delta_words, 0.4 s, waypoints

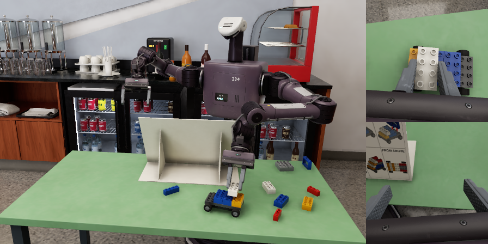R -225 365 1504, -1 75 -66, -100 -4 -3, 110. L 184 544 1014, -20 79 -58, -94 1 33, 30. Base. Camera 633, 0 29 96, 100 -1 0

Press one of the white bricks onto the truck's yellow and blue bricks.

R right 0 L right 1 down 3 tipaway 0 close 11 B500500500
